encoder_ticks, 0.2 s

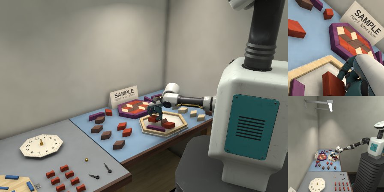R joints -5 51 91 29 -54 36, 425 -555 50, 0 0 -100, 88 -47 0, 20, tips 16 23 107, 17 69 108, 6 45 63, -11 42 56, -22 42 51. Torso joints 446. Base. Camera 30 646 730, 33 -86 -39, -93 -37 2
1996,2624,3081,2382,1430,2461,20,16,23,107,17,69,108,6,45,63,-11,42,56,-22,42,51,446,0,0,2048

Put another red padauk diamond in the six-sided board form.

1997,2615,3072,2376,1437,2455,4,16,28,105,18,62,105,6,45,64,-11,43,56,-22,42,51,446,0,0,2048
